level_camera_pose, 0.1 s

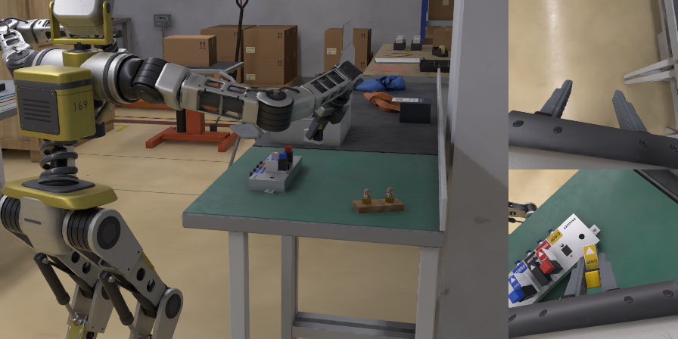R 159 433 1899, -39 83 40, 71 0 70, 18. L -415 334 2206, 26 87 43, 85 0 -52, 64. Base. Camera 1340, 0 27 96, 100 1 0
R540608725461583540571500570018 L396584801526587543585500448064 B500500500

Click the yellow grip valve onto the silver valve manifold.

R536609724454583533558500581000
